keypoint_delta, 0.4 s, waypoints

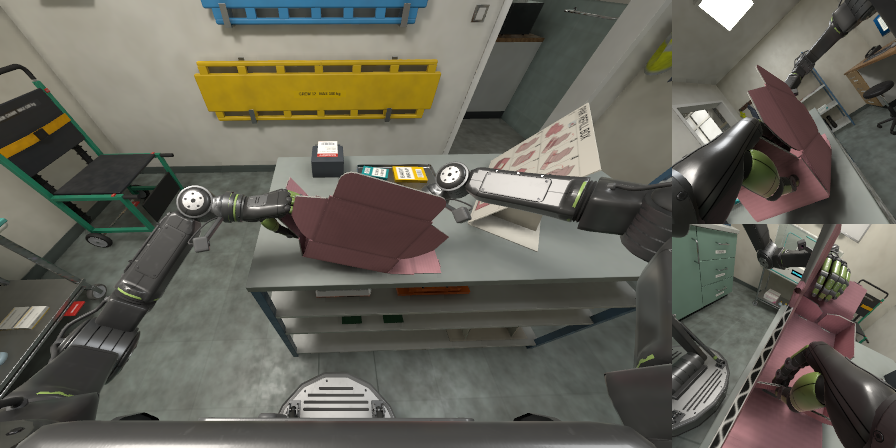R 138 481 336, -9 97 -23, -100 -8 3, 0, tips 13 39 124, 24 48 123, 9 53 124, -10 43 56, -22 42 51. L -71 397 333, 66 75 4, -75 66 -7, 33, tips 15 -20 125, 21 -68 125, 4 -68 125, -12 -67 122, -28 -69 109. Base. Head 0 49. Camera 1386, 0 75 66, 100 0 0

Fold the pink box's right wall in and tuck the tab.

R497514508503495482503496482t506531484i496490495m496487493r500500500l500500500 L515523498532475503505488500t501489498i500501500m500500500r500502500l500502500 B500500500
